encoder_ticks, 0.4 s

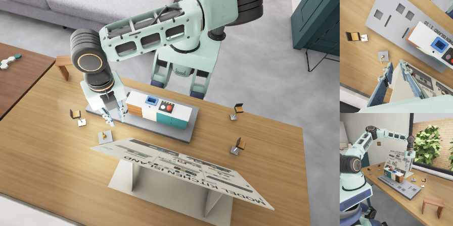R joints -37 57 -82 98 57 79 78, 508 -115 137, -1 0 -100, -72 69 1, 24. Torso joints 341. Base. Camera 760 115 679, -52 -10 -85, -29 96 6
1630,2694,1118,3168,2698,2949,2934,24,341,0,0,2048

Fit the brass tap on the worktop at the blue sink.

1748,2757,1163,3065,2751,2953,3058,24,341,0,0,2048
